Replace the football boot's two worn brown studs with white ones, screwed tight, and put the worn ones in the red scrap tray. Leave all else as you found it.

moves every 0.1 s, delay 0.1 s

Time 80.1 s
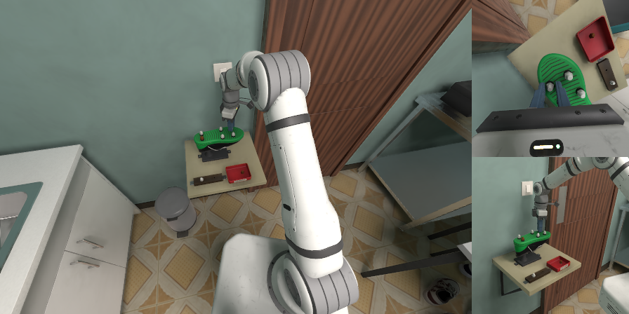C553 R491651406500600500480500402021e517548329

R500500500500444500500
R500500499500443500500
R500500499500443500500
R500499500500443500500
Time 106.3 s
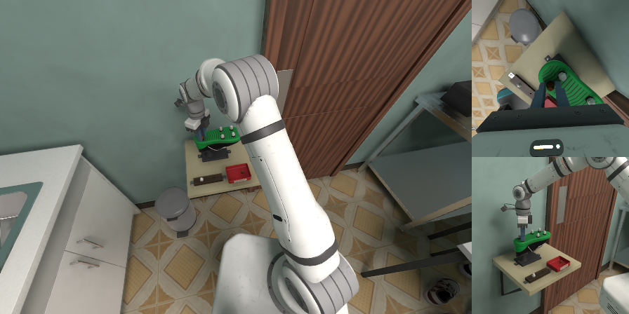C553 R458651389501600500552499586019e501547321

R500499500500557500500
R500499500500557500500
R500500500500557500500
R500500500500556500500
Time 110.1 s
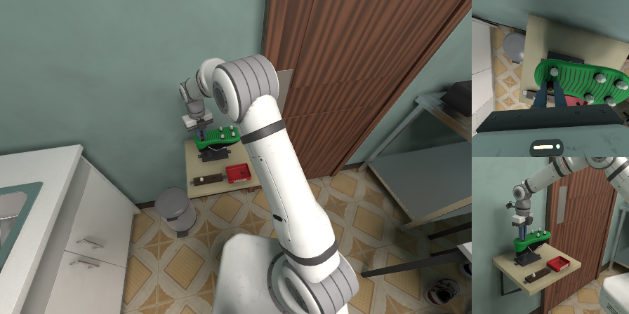C553 R458651389500600500580500560013e501547321

R500500500500444500500
R500500500499445500500
R500499500499445500500
R500499500499444500500
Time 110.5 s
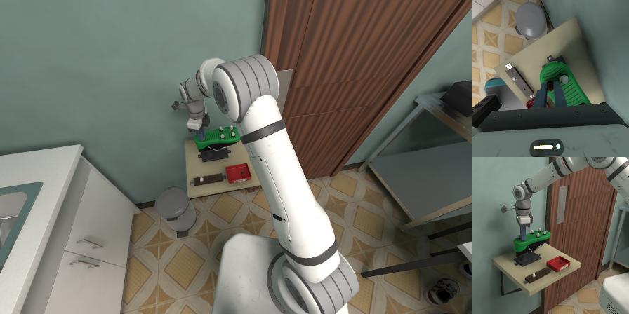C553 R458651389500600500511500599013e501547321

R500500500500444500500
R500499500500444500500
R500499500499444500500
R500499500499445500500
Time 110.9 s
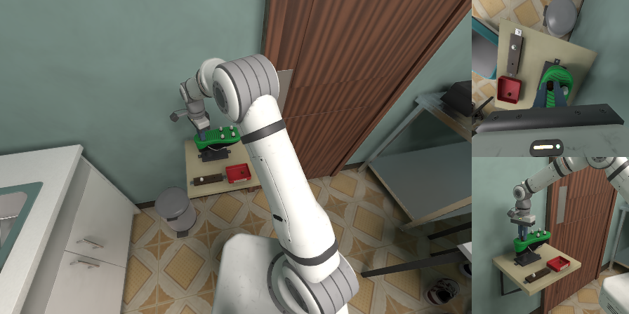C553 R458651389500600500434500575013e502547321

R500499500500445500500
R500499500500444500500
R500499500500446500500
R500499500500455500500
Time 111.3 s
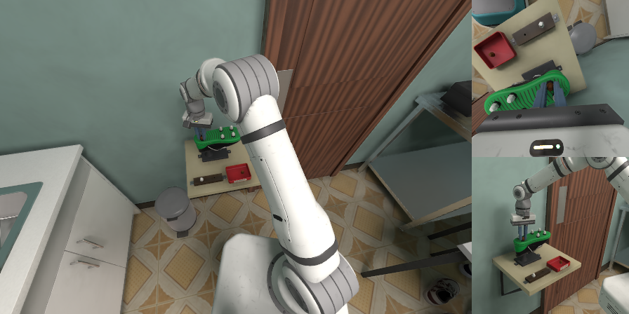C553 R458650389500600500400500504013e502547321

R500499500500467500510
R500499500500482500506
hold
hold
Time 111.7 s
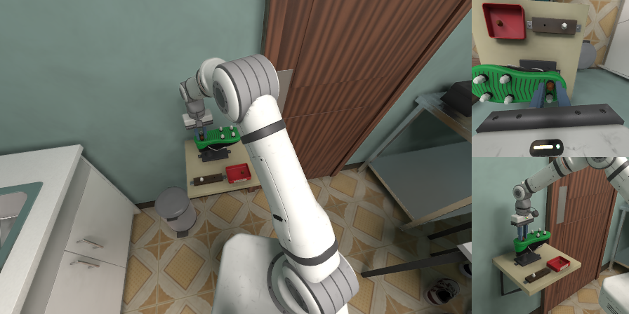C553 R458650389500600500407500464023e502547321

hold
hold
R500500499500519500500
R500501499500539500500
R500500500500550500500
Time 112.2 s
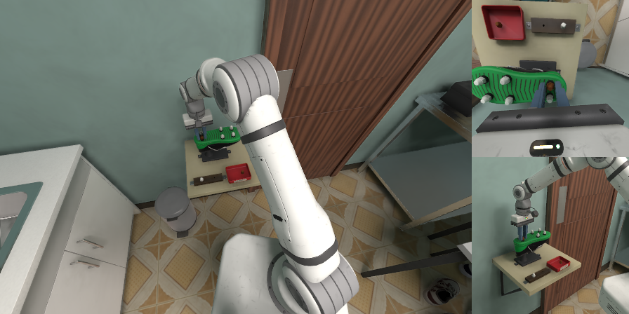C553 R458650389500600500403500474019e502547321

R500500500500554499500
R500500500500556499500
R500500500500556500500
R501499500501557500500
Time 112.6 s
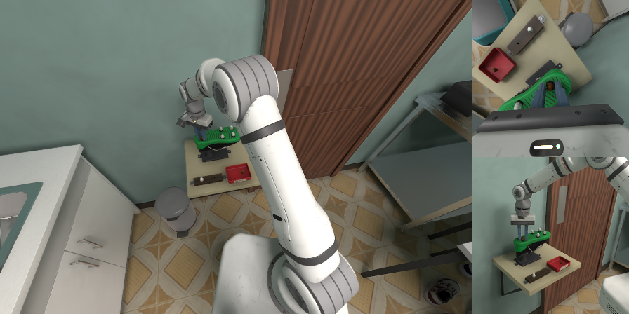C553 R458651389500600500413500549019e501547321

R501499500501557499500
R499500499500556500500
R499501499500556500500
R501500500500557500500
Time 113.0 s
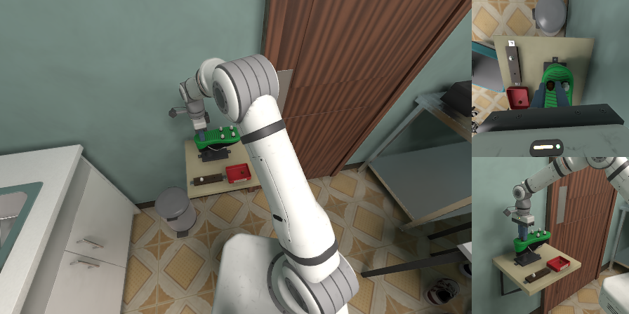C553 R458650389500600500477500597019e502547321

R500499500500557500500
R500499500500557500500
R500500500500556499500
R500500500500552499500
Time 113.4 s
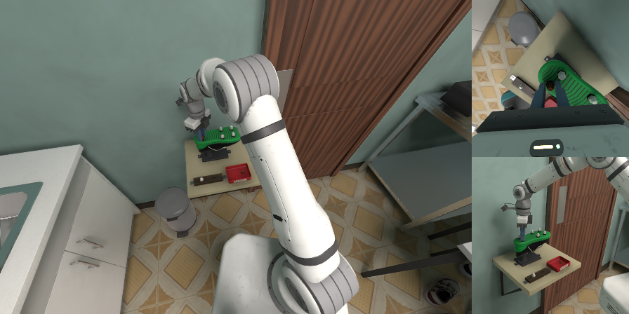C553 R458650389500600500557500582019e502547321

R500500500500545500500
R500500500500528500500
hold
hold
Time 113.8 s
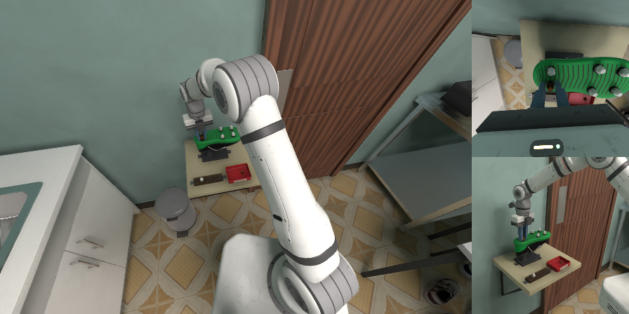C553 R458651389500600500594500533019e501547321

R500499499
R500499499500500500488
hold
hold
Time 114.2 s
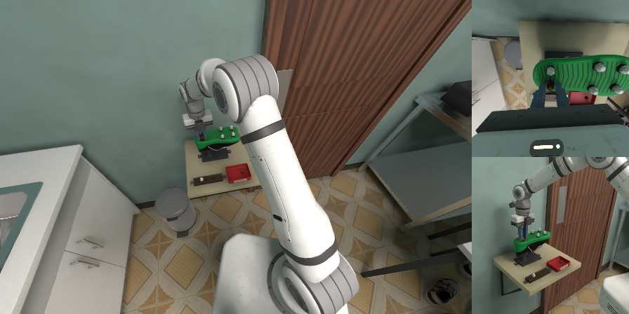C553 R458650389500600500595500532017e501547321

R500500500
R500500500501498500500
R500500500500489500500
R500500500500478500500
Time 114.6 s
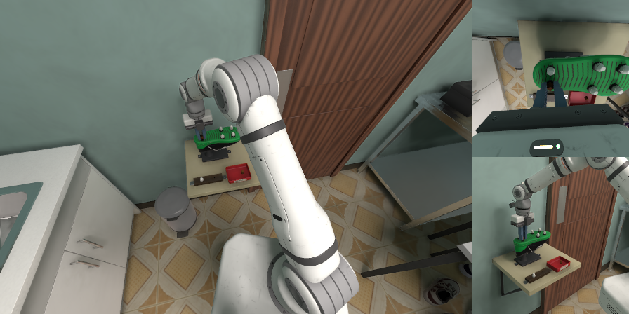C553 R458650389500600500595500532013e501547321

R500500500500463500500
R500500500500451501500
R500500500500446501500
R500500500500445500500
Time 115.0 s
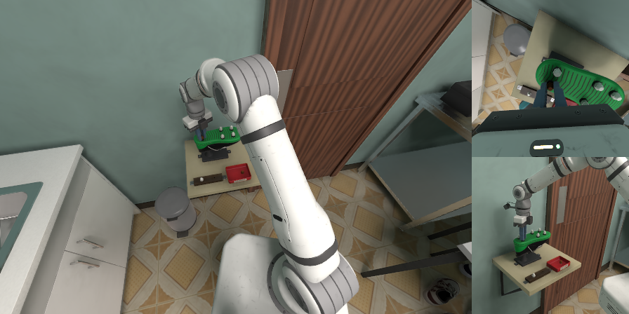C553 R458650389500600500567500574013e501547321

R499500500500445500500
R499500500499445500500
R499499500499445501500
R499499499499445501500
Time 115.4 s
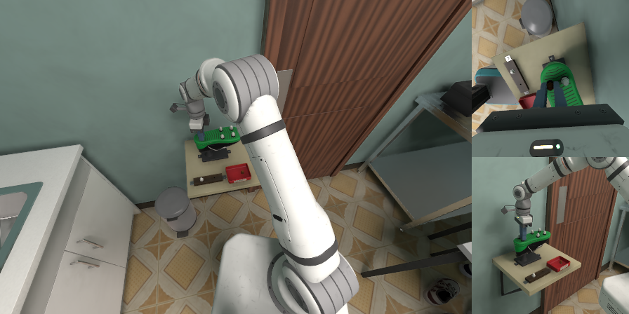C553 R458650389501600500493500600013e501547321

R499499499500445501500
R499498499499445500500
R499498499499445500500
R500498499499446501500
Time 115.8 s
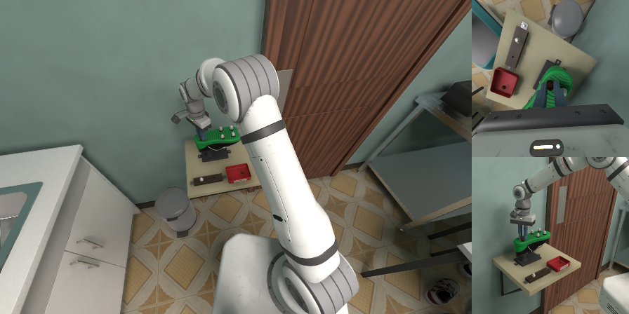C553 R458650389501600500423500563013e501547321

R500498499499456501500
R500498499499469500500
R500499499500484500500
R500499499500494500500
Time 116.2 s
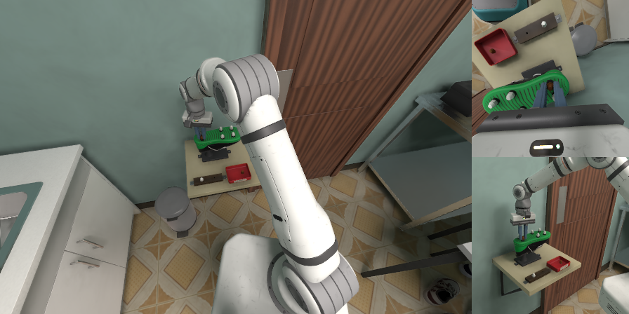C553 R458650389500600500400500504013e502547321

hold
hold
R500493500
R501487498
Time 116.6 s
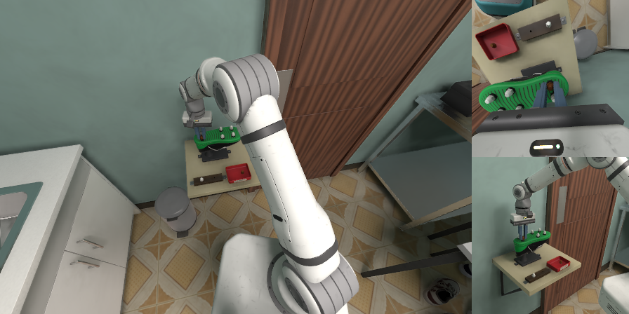C553 R458650389500600500400500499013e502546321

R504485489
R508488478500502500500
R516496467500512500500
R525506460500524500500
